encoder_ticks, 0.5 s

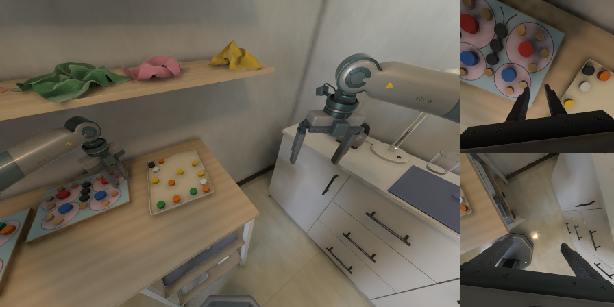R joints 106 53 -88 117 -75 98 -115, 515 -271 241, 0 0 -100, 0 -100 0, 128. L joints 63 67 -60 101 -99 97 -86, 558 479 66, -1 0 -100, 89 -45 -1, 40. Torso joints 631. Base. Camera 139 2 585, 76 1 -65, 1 -100 0
3251,2647,1043,3378,1194,3165,745,128,2764,2807,1367,3196,917,3152,1068,40,631,0,0,2048

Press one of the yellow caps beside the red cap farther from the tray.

3251,2647,1043,3379,1194,3165,746,128,2778,2664,1358,3186,869,3189,1426,40,631,0,0,2048
